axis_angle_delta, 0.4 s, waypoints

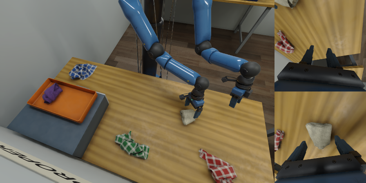R 591 109 76, 23 -4 -97, -97 -12 -22, 94. L 629 325 173, 30 6 -95, -43 90 -8, 44. Base. Camera 900 -262 885, -54 5 -84, 16 99 -4

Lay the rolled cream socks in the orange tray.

right position: 0.5 0.0 -3.6; rotation: -0.74 -0.03 0.67 0.7; gripper: 9.3
left position: 0.0 0.0 0.0
base: 0.0 0.0 0.0
